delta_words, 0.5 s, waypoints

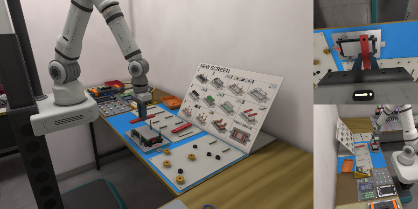R -76 386 836, 1 100 0, -55 1 84, 21. Base. Camera 1305, -1 37 93, 100 3 0

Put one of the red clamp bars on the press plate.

R left 8 down 10 tipaway 0 close 5 B500500500
